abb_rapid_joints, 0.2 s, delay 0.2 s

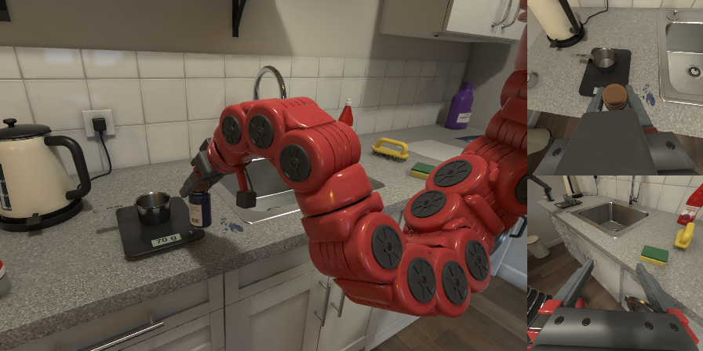R joints 62 20 -31 9 41 -37 109, 619 -39 140, -2 90 -43, 99 -3 -11, 80. L joints 101 14 24 30 83 -33 -2, 113 708 149, 39 61 -69, 84 -54 0, 39. Torso joints 681. Camera -354 456 403, 89 22 -39, 25 -97 4
T_ROB_R: MoveAbsJ [61.8,20.0,-31.4,9.1,41.2,-36.7,109.3], vmax, fine, tool0;
T_ROB_R: g_MoveTo 80.0;
T_ROB_L: MoveAbsJ [101.3,14.2,24.2,29.8,82.5,-33.2,-1.6], vmax, fine, tool0;
T_ROB_L: g_MoveTo 38.5;
Set_torso [681.4];

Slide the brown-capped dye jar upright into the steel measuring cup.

T_ROB_R: MoveAbsJ [61.7,20.0,-31.4,9.1,41.4,-36.7,109.3], vmax, fine, tool0;
T_ROB_L: MoveAbsJ [74.1,17.4,28.0,23.0,61.4,-32.2,-2.4], vmax, fine, tool0;
T_ROB_L: g_MoveTo 28.6;
